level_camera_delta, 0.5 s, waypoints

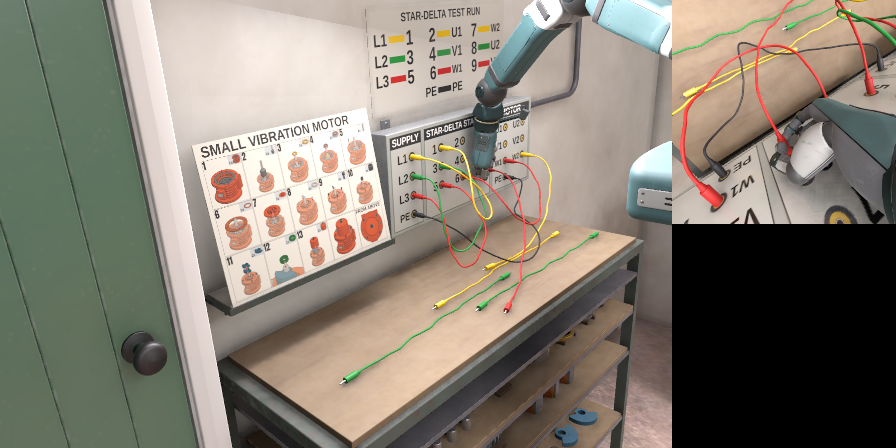R 384 401 1485, 25 69 68, -48 69 -54, 0, tips 20 38 106, 19 58 108, 7 45 62. Camera 1472, -3 33 94, 100 9 0

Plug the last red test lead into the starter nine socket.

R499499500501500501513t499488501i499510499m500499505
